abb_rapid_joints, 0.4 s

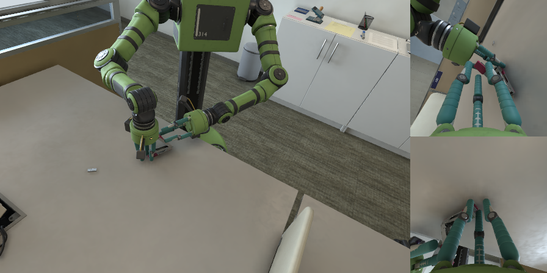R joints 51 41 -43 79 -121 101 2, 532 -300 13, -1 2 -100, 37 -93 -2, 21. L joints 57 8 -91 76 -110 -9 -41, 508 -237 84, 34 -94 -6, -82 -27 -50, 29. Torso joints 632. Camera 1090 -323 647, -68 26 -69, 24 96 13
T_ROB_R: MoveAbsJ [51.0,40.5,-43.5,79.4,-120.8,100.7,2.1], vmax, fine, tool0;
T_ROB_R: g_MoveTo 21.3;
T_ROB_L: MoveAbsJ [56.6,7.6,-90.9,75.6,-110.1,-9.4,-41.1], vmax, fine, tool0;
T_ROB_L: g_MoveTo 29.3;
Set_torso [632.2];

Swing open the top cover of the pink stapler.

T_ROB_R: MoveAbsJ [50.9,40.5,-43.5,79.2,-120.9,100.5,1.9], vmax, fine, tool0;
T_ROB_R: g_MoveTo 14.0;
T_ROB_L: MoveAbsJ [56.4,7.2,-89.6,75.8,-109.6,-8.0,-42.1], vmax, fine, tool0;
